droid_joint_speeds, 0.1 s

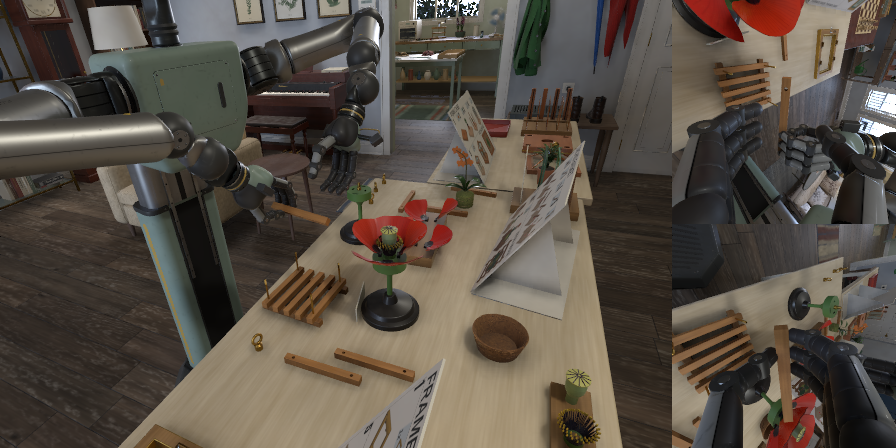R joints 95 53 -102 137 -38 3 81, 366 -7 229, -1 70 -72, -2 72 70, 10, tips 0 -15 145, 23 13 146, 0 12 147, -23 12 147. L joints 117 56 -117 126 -34 22 -100, 444 62 282, -1 -69 -73, 1 -73 69, 62, tips 0 47 145, 23 -33 147, 0 -33 147, -23 -33 147. Torso joints 744. Base. Camera 970 -552 607, -56 68 -48, 79 60 -7

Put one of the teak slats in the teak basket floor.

[-0.07, 0.17, 0.00, 0.04, 0.14, 0.02, -0.06, 1.00, 0.000, 0.000, 0.000, 0.000, 0.000, 0.000, 0.000, 0.000, 0.000, 0.000, 0.000, 0.000, -0.14, -0.22, -0.13, -0.10, 0.27, -0.09, -0.03, 0.63, 0.000, -0.026, 0.002, 0.000, -0.037, 0.000, 0.000, -0.037, 0.000, 0.000, -0.037, 0.000, 0.000, 0.000, 0.000, 0.00]
